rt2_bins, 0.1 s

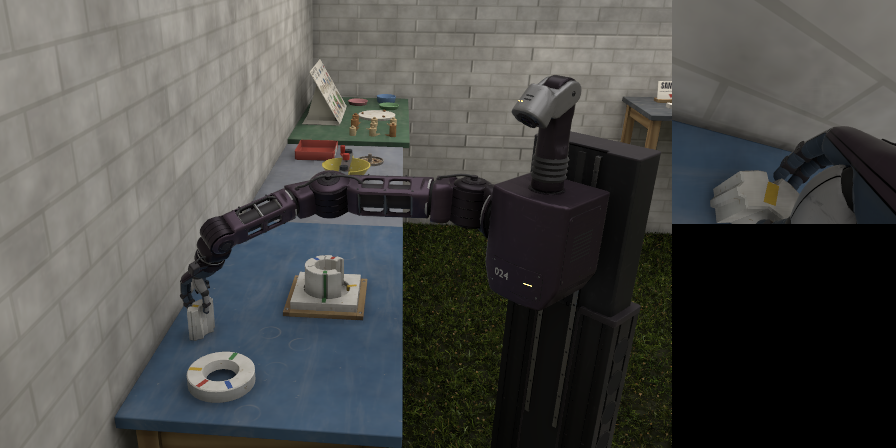R 546 -528 67, -5 16 -99, 26 -95 -17, 33, tips 14 19 105, 19 65 106, 3 64 106, -8 34 55, -18 33 50. Base. Camera 1120 655 807, -59 -71 -39, -77 63 0

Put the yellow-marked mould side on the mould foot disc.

0 128 128 128 128 128 128 219 129 133 128 128 126 128 129 125 129 128 128 128 128 128 128 128 128 128
